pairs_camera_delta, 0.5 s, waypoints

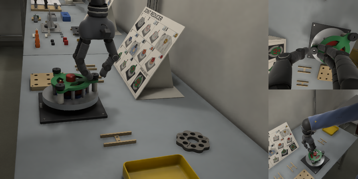R -124 -58 915, -9 91 41, -91 10 -41, 26, tips 0 -25 177, 15 24 178, -15 23 178. Base. Camera 450, 8 -91 -41

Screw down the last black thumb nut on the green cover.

position x=-2 y=-1 z=+2 rotation rx=+5.0 ry=-51.2 rz=-23.1 grip=-1 thumb thumb_x=+0 thumb_y=+1 thumb_z=+0 index index_x=+0 index_y=-1 index_z=+0 middle middle_x=+0 middle_y=-1 middle_z=+0 | base forward=+0 left=+0 turn_left=+0.0
